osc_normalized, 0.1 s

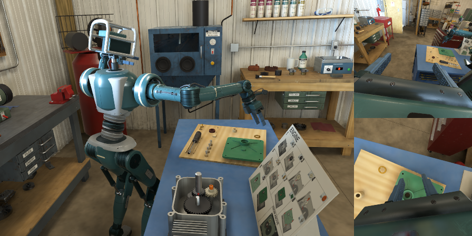R 242 -757 149, 16 -42 -89, -64 -73 23, 45. L 365 146 391, 41 -88 -24, -91 -39 -12, 110. Base. Camera -1022 -1064 682, 78 50 -37, 53 -85 -4

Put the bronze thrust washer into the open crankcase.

[0.040, 0.012, -0.006, 0.018, 0.007, 0.000, 0.18, 0.000, 0.000, 0.000, 0.000, 0.000, 0.000, -1.00, 0.000, 0.000, 0.000]
